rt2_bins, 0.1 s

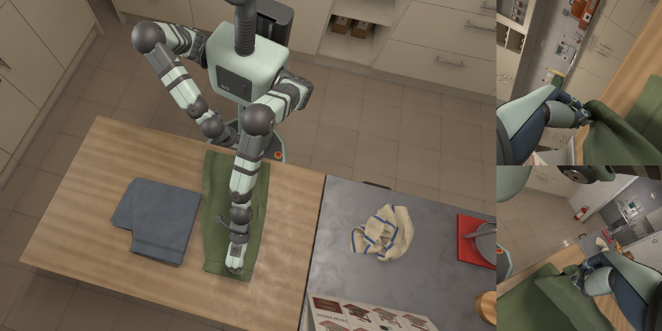R 310 146 188, -1 -1 -100, -41 91 0, 0, tips 13 41 101, 19 48 105, 4 50 105, -10 44 103. L 665 311 113, 27 29 -92, -92 -18 -33, 0, tips 18 -39 103, 19 -46 107, 4 -32 101, -10 -38 102. Base. Camera 708 350 1142, -34 -16 -93, -48 88 3

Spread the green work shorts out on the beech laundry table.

0 129 124 125 128 128 128 255 128 128 128 128 128 128 128 128 128 128 128 128 129 126 127 130 130 131 255 128 128 128 128 128 128 128 128 128 128 128 128 128 128 128
